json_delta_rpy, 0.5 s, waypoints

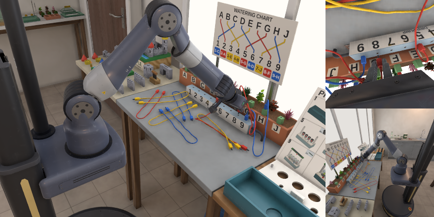R 680 -128 909, 68 10 -72, -15 99 0, 17. Base. Camera -159 -787 1532, 48 70 -53, 83 -55 1

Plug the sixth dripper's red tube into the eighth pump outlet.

{"arm": {"position": {"x": -0.5, "y": 0.9, "z": -17.9}, "rotation": {"roll": -0.1, "pitch": 0.6, "yaw": 0.0}, "grip": 0.00}, "base": {"forward": 0.1, "left": 0.0, "turn_left": 0.0}}
